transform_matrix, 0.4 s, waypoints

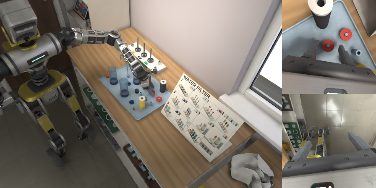R 288 -283 298, 0 0 -100, 0 -100 0, 110. L 517 484 47, 37 27 -89, 60 -80 0, 59. Base. Camera 1129 -305 1111, -45 50 -74, 74 67 0
right matrix: 1.000 -0.002 0.001 0.288 -0.002 -1.000 0.000 -0.283 0.001 0.000 -1.000 0.298; gripper: 0.110
left matrix: 0.713 0.598 0.367 0.517 0.533 -0.801 0.271 0.484 0.456 0.003 -0.890 0.047; gripper: 0.059
base: 0.000 0.000 0.000

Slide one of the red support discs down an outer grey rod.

left matrix: 0.712 0.598 0.368 0.517 0.533 -0.801 0.271 0.484 0.457 0.003 -0.890 0.030
base: 0.000 0.000 0.001
